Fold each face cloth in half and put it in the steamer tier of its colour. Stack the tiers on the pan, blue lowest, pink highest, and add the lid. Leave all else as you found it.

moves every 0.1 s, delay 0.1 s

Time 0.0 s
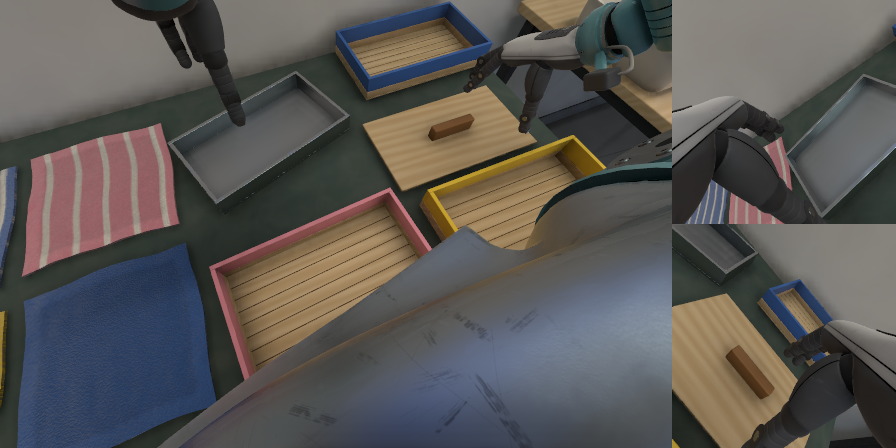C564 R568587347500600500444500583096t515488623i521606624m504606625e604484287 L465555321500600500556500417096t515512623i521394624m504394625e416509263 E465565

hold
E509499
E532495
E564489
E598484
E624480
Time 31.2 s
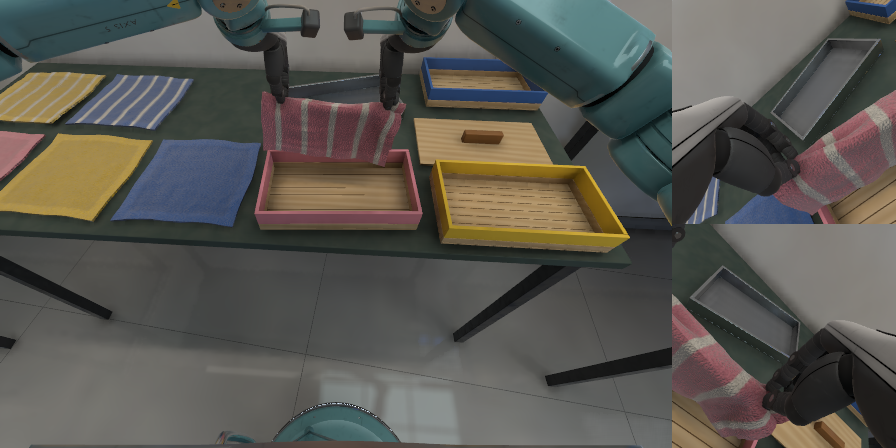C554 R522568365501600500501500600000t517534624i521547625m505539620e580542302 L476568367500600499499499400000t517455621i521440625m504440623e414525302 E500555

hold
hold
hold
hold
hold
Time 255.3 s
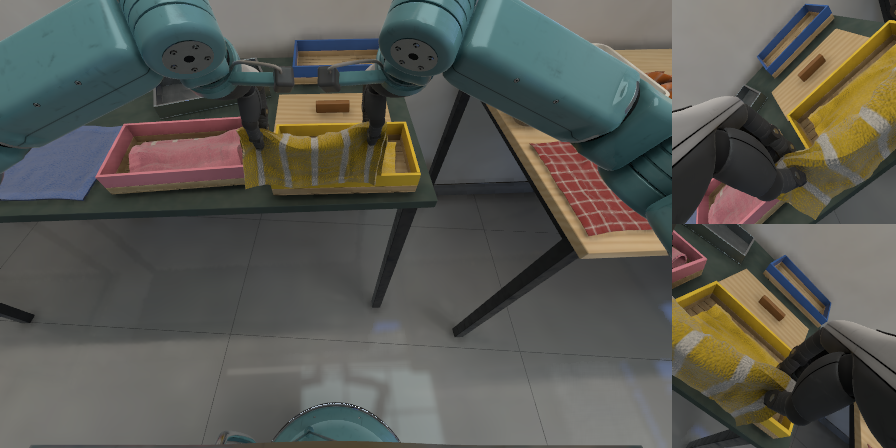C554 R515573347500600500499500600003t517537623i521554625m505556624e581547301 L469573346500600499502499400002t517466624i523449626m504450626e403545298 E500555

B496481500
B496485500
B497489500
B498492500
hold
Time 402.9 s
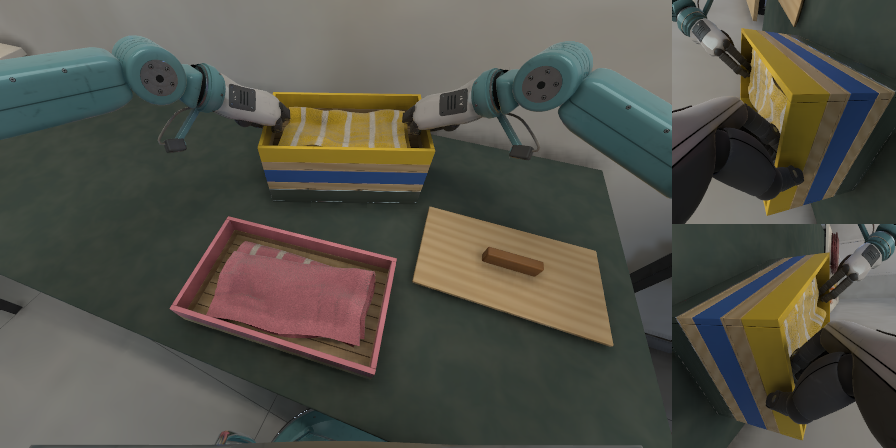C554 R542586368503577564400501504003t514536624i519554626m504555625e608557283 L468585371503577564400500504003t515465624i521446626m504446626e394537293 E500555

Rt500498500i500502500m500502500 Lt500502499i499498499m500498499
Rt500498500i500502500m500503500 Lt500502500i499498500m500497500
Rt501492500i500511499m500509500 Lt500508501i499489500m500490500
Rt501490500i501513499m500511500 Lt500510501i500487500m500488500
Rt501493501i501511500 Lt500507501i501489500
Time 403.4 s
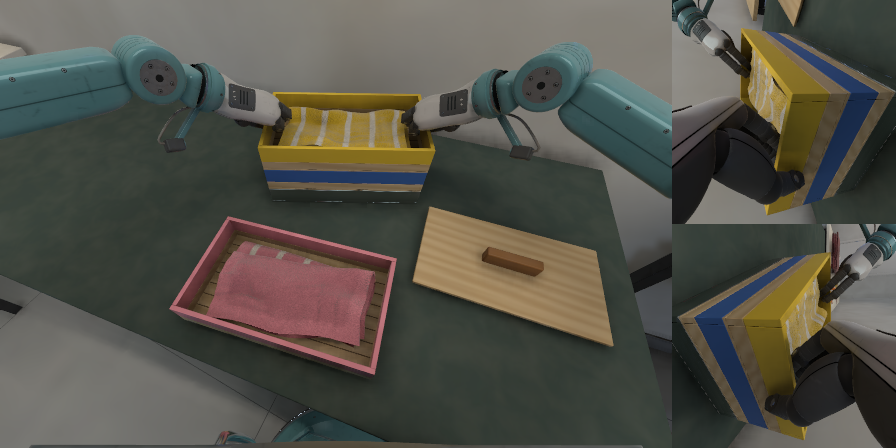C554 R542586368504577564400501504015t514531624i519561625m504561625e608557283 L468585371503577564400500504015t515470624i520440625m503439625e394537293 E500555

Rt501496500i501505500 Lt500503500
Ri501501500
Lm501499500
hold
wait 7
R500494500 L500495500
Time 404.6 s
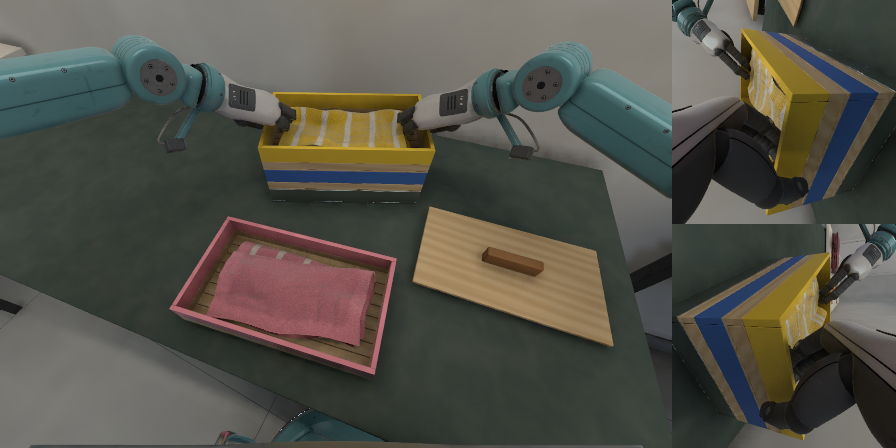C554 R542586368504577564400501504028t515525624i521568625m504568626e608557283 L468585371503577564400500504028t515474624i521432625m504431625e394537293 E500555

R499487500 L500489500
R499481500 L500483500
R500478500 L499480500
R500476500500500501500 L500478500
R500477500 L500477500
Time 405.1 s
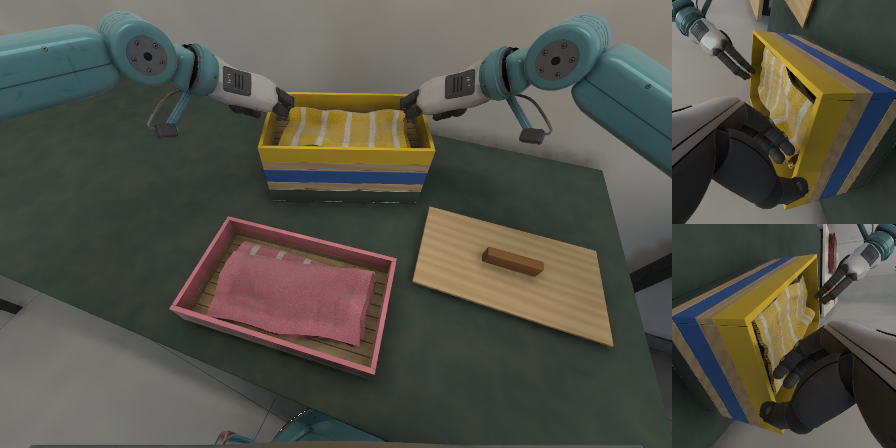C554 R542576368503577564400501504028t515525624i521568625m504568626e608553284 L468577371503577564400500504028t515474624i521432625m504431625e393534292 E500555

R500480500 L500480500
R500484500 L500484500
R500491500 L500491500
L500497500
hold
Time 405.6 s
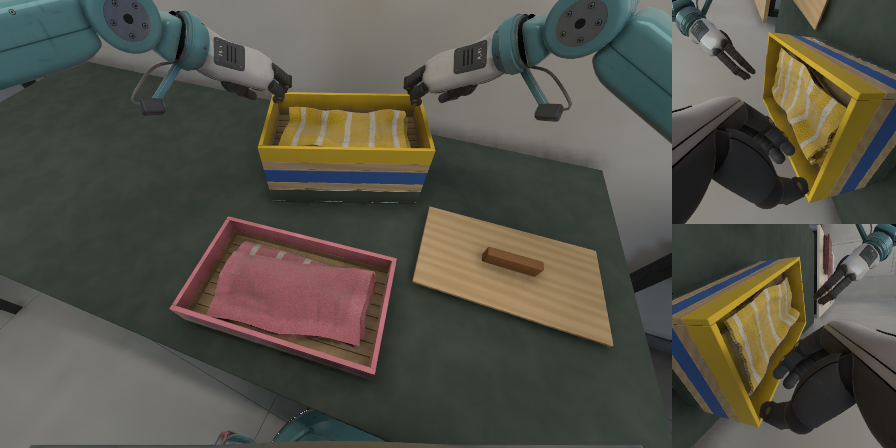C554 R542570368503577564400500504028t515525624i521568625m504568626e607550285 L468570371503577564400500504028t515474624i521432625m504431625e393531292 E500555

hold
B498501499
B492506496
B484512491
B476519487
B469525483
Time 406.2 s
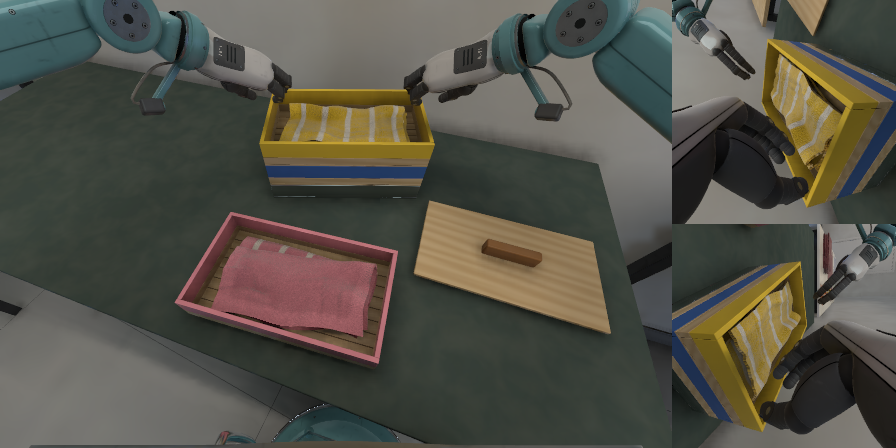C554 R542570368503577564400500504028t515525624i521568625m504568626e607550285 L468570371503577564400500504028t515474624i521432625m504431625e393531292 E500555

B462530479
B457534476
B453537474
B450540472
B448541471
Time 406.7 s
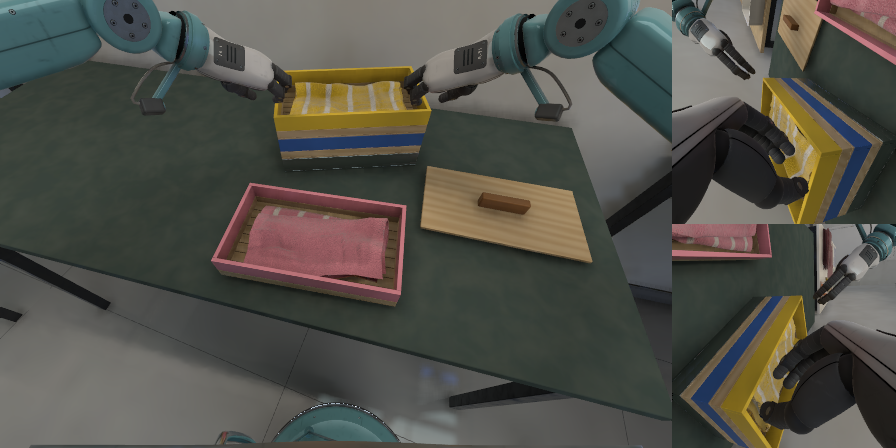C554 R542570368503577564400500504028t515525624i521568625m504568626e607550285 L468570371503577564400500504028t515474624i521432625m504431625e393531292 E500555

B448542471
B449541472
B452539473
B455536475
B460532477
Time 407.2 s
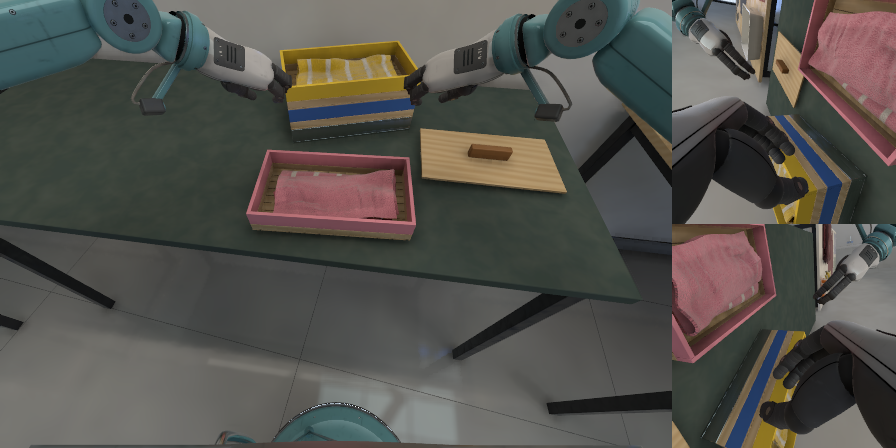C554 R542570368503577564400500504028t515525624i521568625m504568626e609550289 L468570371503577564400500504028t515474624i521432625m504431625e395531294 E500555

R500500501 B466527480
B472521484
B479516489
B488510494
hold
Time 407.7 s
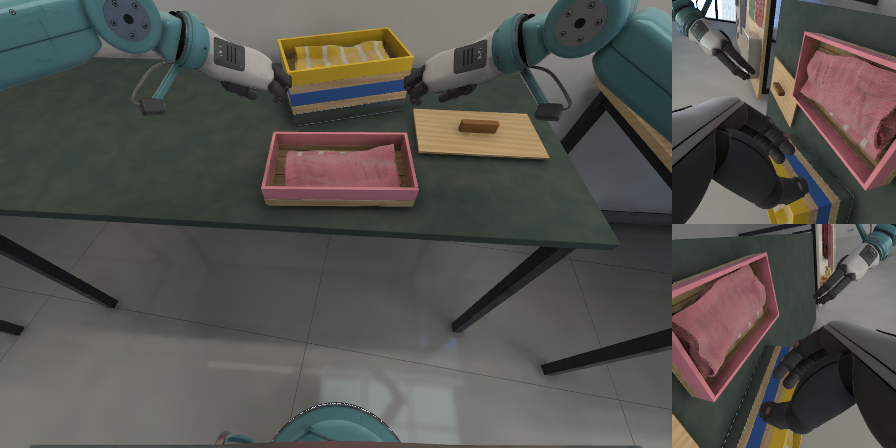C554 R542569368503577564400500504028t515525624i521568625m504568626e608550286 L468570371503577564400500504028t515474624i521432625m504431625e394531293 E500555

L501501502500500500500
hold
hold
hold
hold
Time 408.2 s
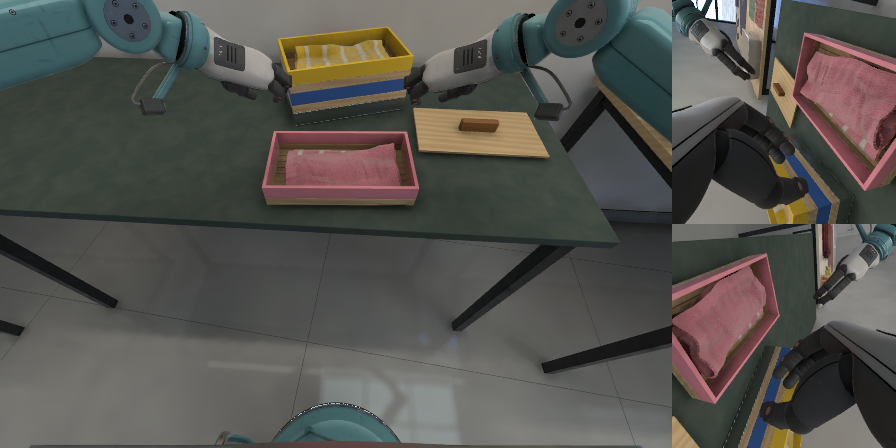C554 R542570368503577564400500504028t515525624i521568625m504568626e607550286 L468570371503577564400500504028t515474624i521432625m504431625e394531292 E500555

R500502500m500499499 L500502500i501501500
R499511499t500501500i500499500 L499511498t500498500i500502500m500501500
R498522498t501506499i500496499m500497499 L498522497t501493499i500505499m500502499
R498532498500499500500t500501500i500499500m501500500 L497531496500499500500t500498500i500501500m500501500
R498536497t501506499i500496499m500498500 L496536495t500494499i500504499m500502500
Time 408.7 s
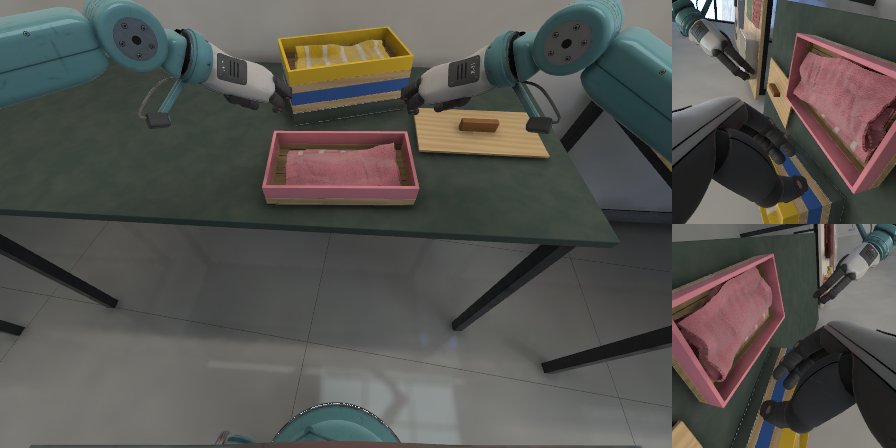C554 R541578367503577564400500504022t515528624i521566625m504566624e608554284 L467578370502577564400500503022t516470624i521435625m504433625e392535292 E500555

R498538497500499500500t500499501i500500501m500501501 L496538494t500502500i500499500
R497538497t500502500i500499500m500499500 L496538494e498512498
R497534498500499500500t499498501i500501501m500501501 L497534495500499500500e499509499
R498528497 L497527496
R499516498 L498516498
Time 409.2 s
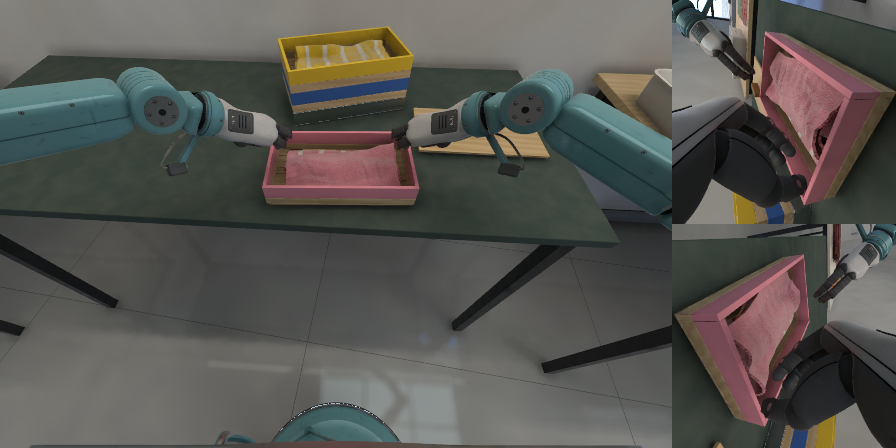C554 R540596366502577564400500502023t515528624i521566626m504566626e607562281 L465596367502577564400500502023t515472624i521434625m504434625e391541290 E500555

Rt500499500
hold
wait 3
R500500501
L500499501
hold
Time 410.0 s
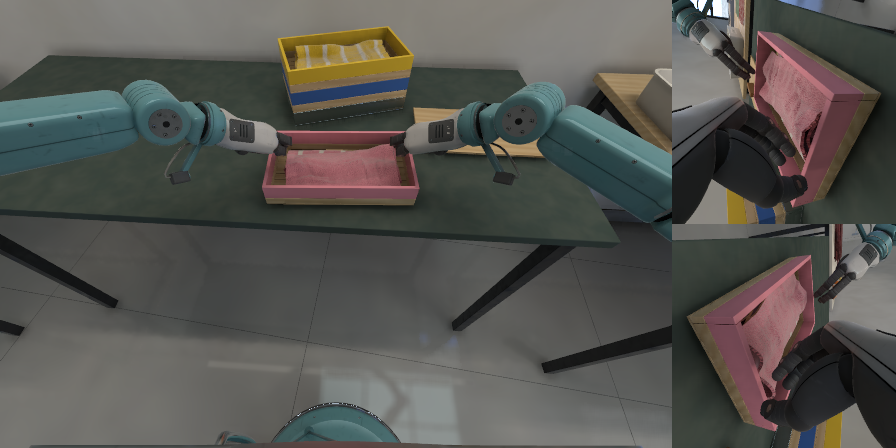C554 R540597366502577564400500502024t515527624i521566626m504567626e607563281 L465597367502577564400500502023t515472624i521434625m504434625e391542290 E500555

hold
hold
R500501500 L500501500
R501503500 L500504499
R501505500 L500506499
R500506500 L500506500
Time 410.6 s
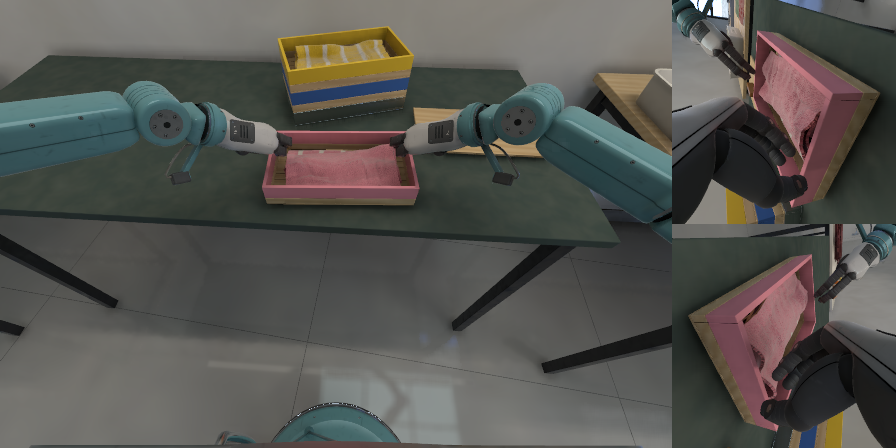C554 R540598366502577564400500502024t515527624i521566626m504567626e607563281 L465598367502577564400500502023t515472624i521434625m504434625e391543290 E500555

R500506500 L500506500500500501500
R500506500 L500506500
R500506500 L500506499
R500506500 L500506500
R500506500 L500506500
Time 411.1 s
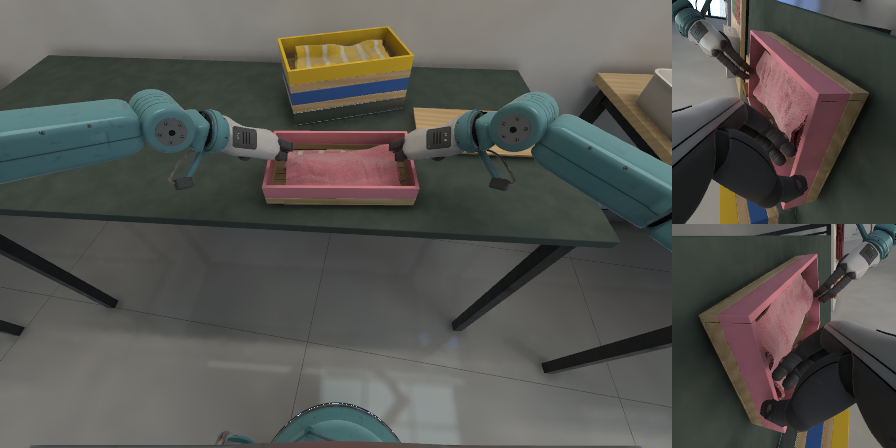C554 R540601366502577564400500502024t515527624i521566626m504567626e607564281 L465602367501577564400500502023t515472624i521434625m504434625e392544291 E500555

R500506500 L501506500
R500506499501500500500 L500506500
R500506499 L500506500
R500506500 L500506499
R500505500 L500506499
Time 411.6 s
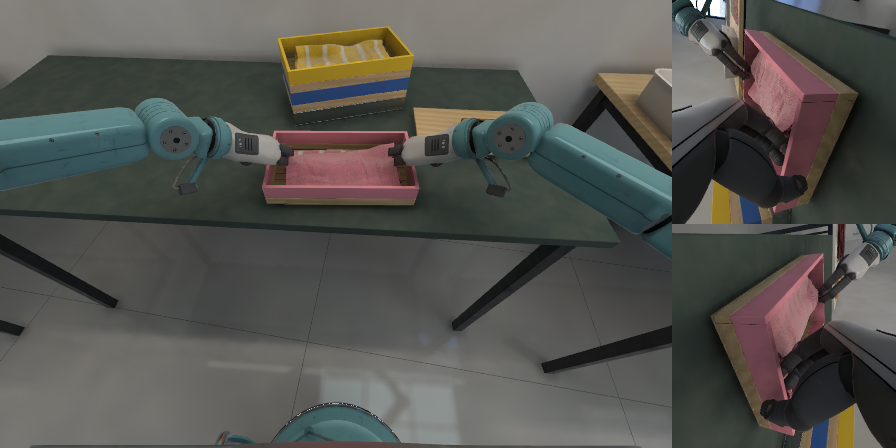C554 R540604366502576565400500502024t515527624i521566626m504567626e607566280 L465604367501576564400500502023t515472624i521434625m504434625e392545291 E500555

R500505500 L500506500
R500505500 L500505500
R500504500 L500503500
hold
hold
